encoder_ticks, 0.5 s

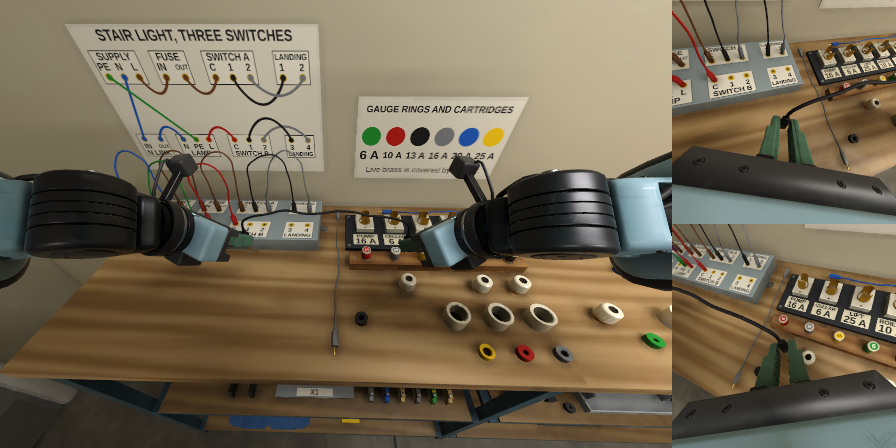R joints 137 53 -104 135 66 -59 61, 471 -132 175, 56 35 -75, 51 -86 -1, 12. L joints 142 58 -111 135 65 -56 60, 482 171 174, 60 -31 -74, -46 -89 -1, 12. Torso joints 416. Base. Head 0 42. Camera 192 0 470, 74 0 -67, 0 -100 0
3601,2649,865,3585,2794,1382,2747,12,3660,2708,789,3585,2786,1414,2728,12,416,0,0,2048,2049,2525

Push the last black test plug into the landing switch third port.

3560,2452,875,3444,2758,1389,2806,0,3609,2689,746,3397,2773,1489,2670,0,417,0,0,2048,2048,2525
